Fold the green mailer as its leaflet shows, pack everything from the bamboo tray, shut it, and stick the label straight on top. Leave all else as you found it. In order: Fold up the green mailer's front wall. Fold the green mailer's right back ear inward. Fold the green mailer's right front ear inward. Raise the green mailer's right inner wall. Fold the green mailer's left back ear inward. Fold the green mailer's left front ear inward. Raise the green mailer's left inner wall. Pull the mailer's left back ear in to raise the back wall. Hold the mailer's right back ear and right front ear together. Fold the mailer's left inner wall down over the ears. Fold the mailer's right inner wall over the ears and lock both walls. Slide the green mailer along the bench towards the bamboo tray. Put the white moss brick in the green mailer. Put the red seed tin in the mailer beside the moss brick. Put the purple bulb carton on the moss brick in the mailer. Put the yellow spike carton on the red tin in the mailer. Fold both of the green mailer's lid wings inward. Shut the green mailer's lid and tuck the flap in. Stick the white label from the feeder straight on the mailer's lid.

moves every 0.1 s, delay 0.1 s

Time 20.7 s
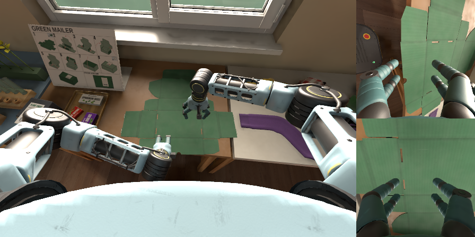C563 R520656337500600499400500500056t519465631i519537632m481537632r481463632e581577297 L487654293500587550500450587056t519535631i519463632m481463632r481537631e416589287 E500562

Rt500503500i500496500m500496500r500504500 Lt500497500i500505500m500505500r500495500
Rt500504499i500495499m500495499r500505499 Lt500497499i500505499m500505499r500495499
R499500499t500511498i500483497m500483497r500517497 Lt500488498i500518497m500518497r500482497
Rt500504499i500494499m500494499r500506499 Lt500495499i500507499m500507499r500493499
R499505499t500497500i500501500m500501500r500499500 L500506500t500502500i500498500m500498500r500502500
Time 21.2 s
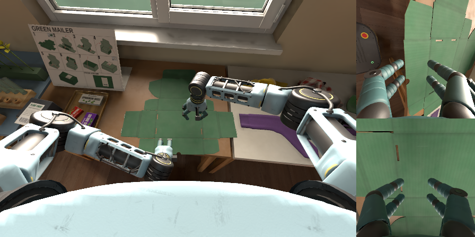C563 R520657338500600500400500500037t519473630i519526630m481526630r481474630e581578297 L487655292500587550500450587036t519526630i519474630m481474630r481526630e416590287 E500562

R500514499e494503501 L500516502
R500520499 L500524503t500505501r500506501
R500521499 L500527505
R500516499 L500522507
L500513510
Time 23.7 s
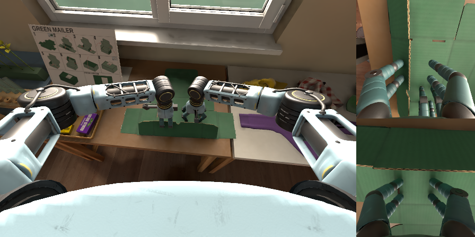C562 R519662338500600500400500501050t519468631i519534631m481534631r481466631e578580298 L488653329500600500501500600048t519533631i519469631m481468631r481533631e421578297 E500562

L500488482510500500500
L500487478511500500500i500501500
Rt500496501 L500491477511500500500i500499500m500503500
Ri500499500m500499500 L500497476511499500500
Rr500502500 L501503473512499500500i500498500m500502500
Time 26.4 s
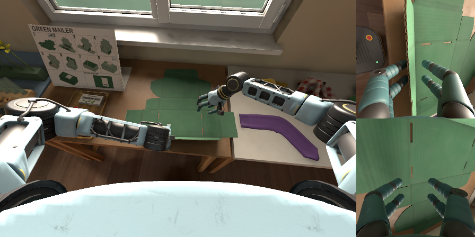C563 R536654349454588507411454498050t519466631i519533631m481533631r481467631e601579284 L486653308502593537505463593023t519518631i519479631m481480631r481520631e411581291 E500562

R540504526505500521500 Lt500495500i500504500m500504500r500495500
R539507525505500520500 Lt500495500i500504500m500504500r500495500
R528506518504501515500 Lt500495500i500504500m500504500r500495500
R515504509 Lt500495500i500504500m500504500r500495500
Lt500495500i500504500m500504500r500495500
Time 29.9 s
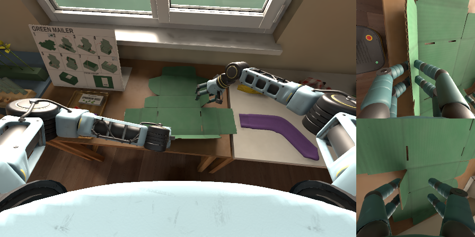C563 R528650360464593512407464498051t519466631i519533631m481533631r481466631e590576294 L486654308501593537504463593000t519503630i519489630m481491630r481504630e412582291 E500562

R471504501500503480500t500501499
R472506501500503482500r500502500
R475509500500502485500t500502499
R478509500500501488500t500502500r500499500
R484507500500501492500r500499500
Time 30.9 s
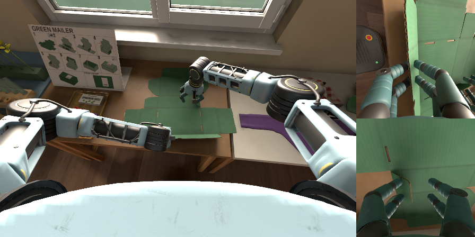C563 R516654361492599512400491501050t519467631i519533631m481533631r481467631e570574302 L486654308501593537504463593000t519502629i519489630m481491630r481504630e412582291 E500562

hold
hold
R500500499
hold
hold
R511492498500500502500
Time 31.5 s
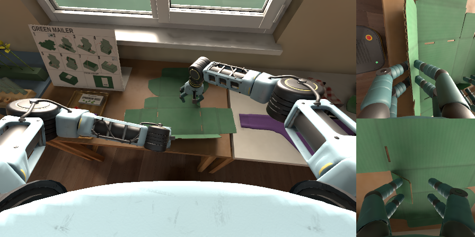C563 R516654361491599512400491501050t519467631i519533631m481533631r481467631e570574302 L486654308502593537504463593000t519502629i519489630m481491630r481504630e412582291 E500562

R522483498500499505500t500501501
R532476498500499507500e542488493
R536474498500499508500 L500501500
R533476498500499507500
R528480497500499506500t500499499
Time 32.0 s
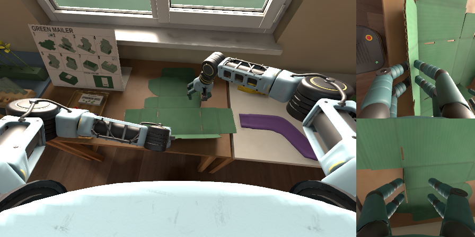C563 R527645361483598513401483500049t519468632i519533631m481533631r481467631e585570299 L486654308501593537504463593000t519502629i519489630m481491630r481504630e412582291 E500562

R522485495
R517490491500499503500 Lt500490495i500521489m500521488
R514494485
R513498477500499502500
R516500468501499503500
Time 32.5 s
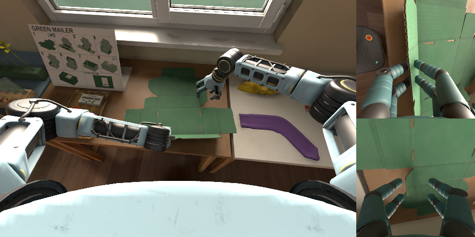C563 R534641357479597513402479499050t519467631i519533631m481533631r481467631e595569294 L486654308502593537504463593000t519502630i519489630m481491630r481504630e412582291 E500562

R519501459501498503500
R523501449501498504500
R525502441500498504500e543491460
R528503435500497505500
R528504433500497505500
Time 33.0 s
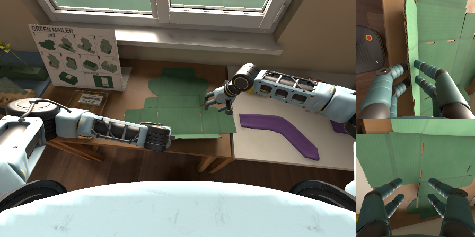C563 R544642335473595514404473496050t519467631i519533631m481533631r481467631e612567280 L486654308502593537504463593000t519502630i519489630m481491630r481504630e412582291 E500562

R528506431500497505500
R527507432500498505500
R525509435500499505500
R522510439499499504500
R517512446
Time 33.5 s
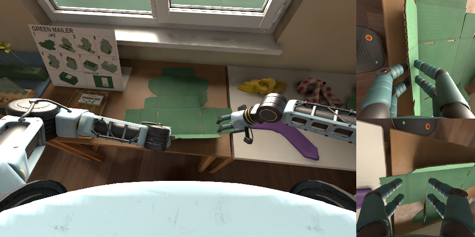C562 R554645311467593515406467494050t519467631i519533631m481533631r481467631e625561258 L486654308501593537504463593000t519503630i519489630m481491630r481504630e412582291 E500562

R513513453498500503500
R509515462498501502500
R505516469497501502500 Lm500522488r500483491
R500519477497502501500
R495522485496503500500
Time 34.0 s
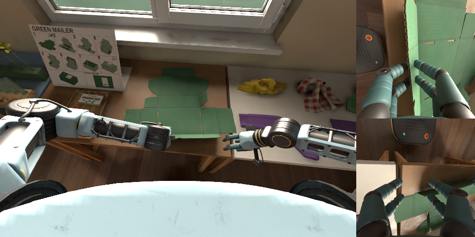C562 R558651296464592512407464495050t519467631i519533631m481533631r481467631e627558249 L486654308501593537504463593000t519503630i519489630m481491630r481504630e412582291 E500562

R489524495496504499500
R485523502496505498500
R488517504
R492509503
hold
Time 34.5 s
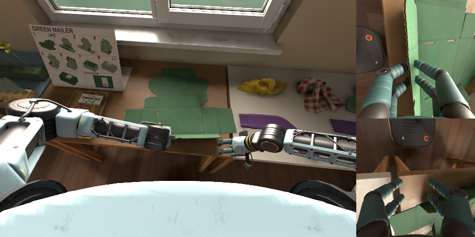C563 R554659295466593510406465502050t519467631i519533631m481533631r481467631e625564255 L486654308501593537504463593000t519503630i519489630m481491630r481504630e412582291 E500562

hold
hold
R501500513500498500500
R501499525500496500500
R501497533e493503520
R499495533500497500500
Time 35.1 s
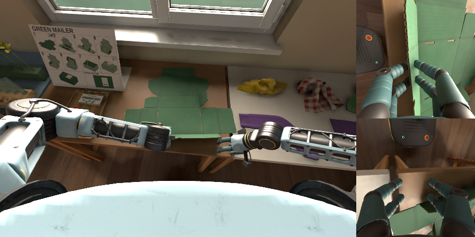C562 R554660300466594509406466500050t519467631i519533631m481533631r481467631e623566259 L486654308501593537504463593000t519503630i519489630m481491630r481505630e412582291 E500562

R497490530
R492487528
R485484527
R478483527
R472485529m500499500 Lt500491496i500522489m500520488
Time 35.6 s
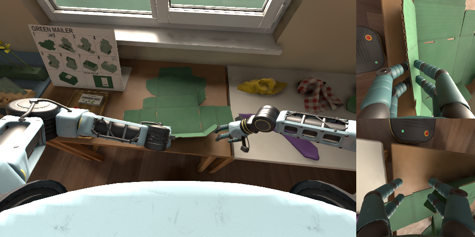C563 R551655312465593508406465498050t519467631i519533631m481533631r481467631e620566266 L486654308501593537504463593000t519503630i519489630m481492630r481506630e411582291 E500562

R469488530
R468492529
R468495526m500501500
R469499518
R470501510
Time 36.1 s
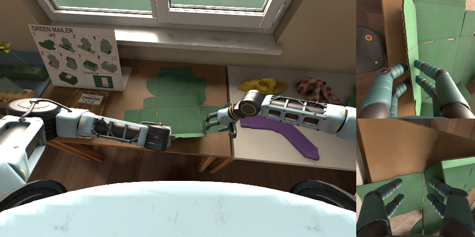C563 R539652324466594508406466498049t519467631i519532631m481532631r481467631e613570277 L486654308501593537504463593000t519503630i519489630m481492630r481506630e412582291 E500562

R473503502i500502500
R480504496i500503500
R497501496
R516497499
R535495504499500502500i500503500
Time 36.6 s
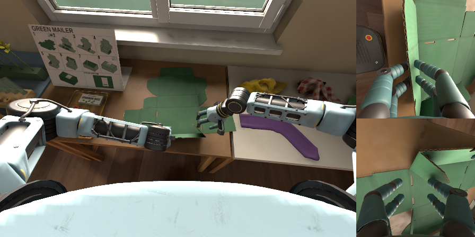C563 R533652325466594508406466498050t519467631i519533631m481533631r481467631e610572279 L486654308501593537504463593000t519503630i519489630m481492630r481505630e412582291 E500562

R546495509498499504500
R554496513497499507500
R558497516497499509500i500500501
R560498517497499510500i500499500e512491485
R559498517497498510500
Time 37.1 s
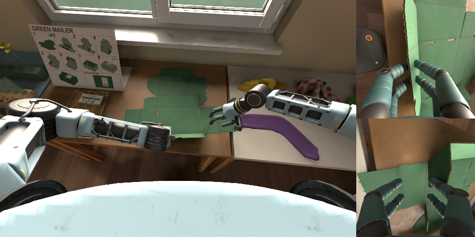C563 R551651329458591505409458498051t519467631i519534631m481533631r481467631e617568271 L486654308501593537504463593000t519503630i519489630m481492630r481506630e412582291 E500562

R555498515497498509500
R548498513497498508500
R533503510498499506500
R518508507499499504500
R506509503
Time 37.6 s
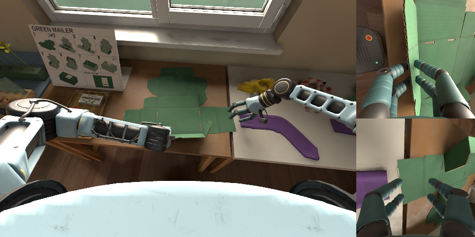C563 R571652335447585499415447499050t519467631i519533631m481533631r481467631e617569270 L486654308501593537504463593000t519503630i519489630m481492630r481506630e411582291 E500562

hold
R499501500500500500500
R499500499
hold
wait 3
R499499500
